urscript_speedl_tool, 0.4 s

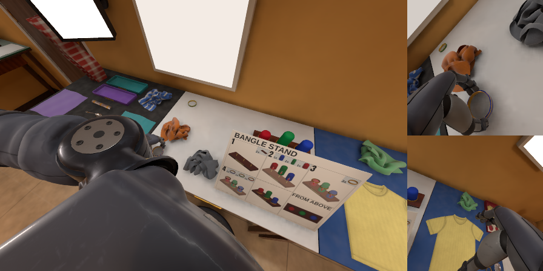R 565 251 5, 0 100 0, 71 0 71, 96, tips 15 -12 123, 21 106 124, 4 106 125, -13 107 122, -28 104 102. L -244 631 346, 0 100 0, -61 0 -79, 54, tips 15 -12 125, 24 -80 125, 6 -81 125, -10 -42 56, -22 -41 51. Base. Head 45 55. Camera 1433, 0 82 57, 100 0 0

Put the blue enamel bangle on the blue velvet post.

speedl(in_tool([0.000, 0.000, 0.000, 0.00, 0.00, 0.00]), a=5) # right
rq_move(0) # right
set_thumb([0.000, 0.000, 0.000]) # right
set_index([0.000, 0.000, 0.000]) # right
set_middle([0.000, 0.000, 0.000]) # right
set_ring([0.000, 0.000, 0.000]) # right
set_little([0.000, 0.000, 0.000]) # right
speedl(in_tool([0.008, -0.061, -0.120, 0.00, 0.00, 0.06]), a=5) # left
rq_move(151) # left
set_thumb([0.000, 0.000, 0.000]) # left
set_index([0.000, 0.000, 0.000]) # left
set_middle([0.000, 0.000, 0.000]) # left
set_ring([0.001, -0.004, -0.001]) # left
set_little([0.000, 0.000, 0.000]) # left
set_base([0.000, 0.000, 0.000])
set_head([0.00, 0.00])
